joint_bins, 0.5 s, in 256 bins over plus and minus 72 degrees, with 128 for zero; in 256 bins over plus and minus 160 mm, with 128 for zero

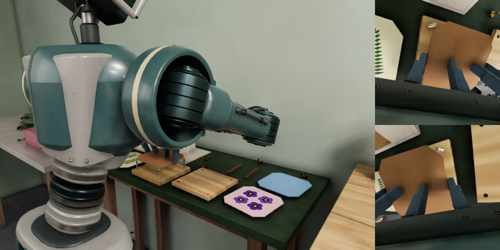R joints 69 8 -88 107 -127 83 103, 369 102 75, 25 25 -94, -5 -96 -27, 38. L joints 56 71 -72 129 -109 64 56, 377 213 76, 22 -30 -93, -6 -95 29, 39. Torso joints 406. Base. Camera -304 -538 434, 75 62 -25, 64 -77 -2

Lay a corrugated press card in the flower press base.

128 127 128 126 129 127 126 86 127 128 128 126 129 126 127 88 128 128 128 128
